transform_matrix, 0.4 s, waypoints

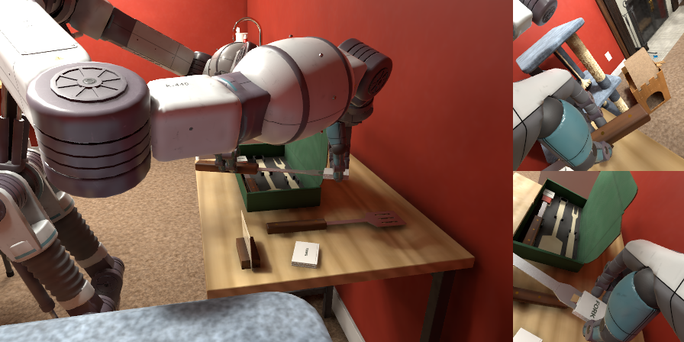R 682 -283 186, 1 -3 -100, 35 94 -2, 37, tips 22 22 153, 30 80 155, 6 79 154. L 450 -195 179, -5 -9 -99, 46 88 -11, 22, tips 22 -32 153, 30 -75 154, 5 -74 154. Base. Camera 367 -1022 502, 16 91 -38, 98 -18 -1
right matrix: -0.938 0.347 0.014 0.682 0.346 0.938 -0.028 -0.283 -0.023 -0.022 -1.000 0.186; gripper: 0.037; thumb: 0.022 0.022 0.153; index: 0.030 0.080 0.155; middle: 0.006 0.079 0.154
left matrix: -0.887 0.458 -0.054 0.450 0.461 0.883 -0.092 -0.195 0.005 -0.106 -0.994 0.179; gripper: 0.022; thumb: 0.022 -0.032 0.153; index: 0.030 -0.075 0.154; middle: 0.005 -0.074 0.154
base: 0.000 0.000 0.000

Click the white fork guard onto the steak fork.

right matrix: -0.938 0.347 0.014 0.704 0.347 0.938 -0.028 -0.290 -0.023 -0.021 -1.000 0.225; gripper: 0.055; thumb: 0.022 0.019 0.153; index: 0.030 0.093 0.155; middle: 0.006 0.093 0.154
left matrix: -0.886 0.460 -0.054 0.450 0.463 0.882 -0.091 -0.195 0.005 -0.106 -0.994 0.179; gripper: 0.007; thumb: 0.023 -0.064 0.142; index: 0.030 -0.056 0.147; middle: 0.006 -0.063 0.149
